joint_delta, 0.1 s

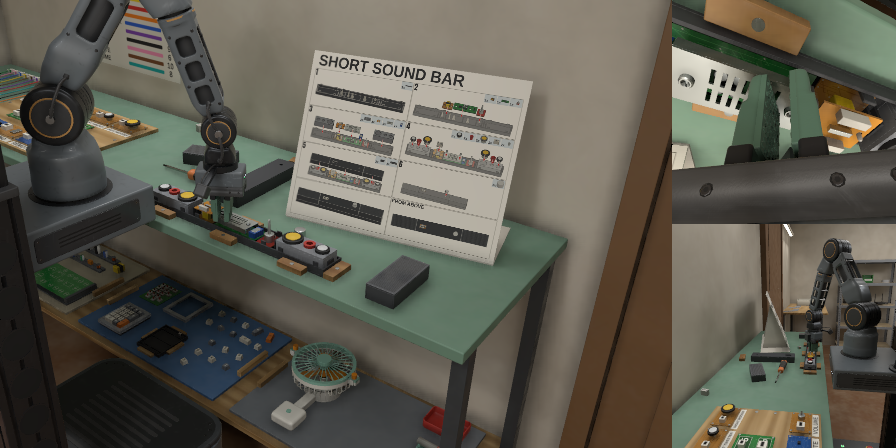R joints 46 24 139 0 18 99, 263 -213 42, 0 0 -100, -57 82 1, 12. Torso joints 483. Base. Camera -634 -1152 695, 72 52 -46, 60 -80 4

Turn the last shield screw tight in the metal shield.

R503506487508503190499 B500500500
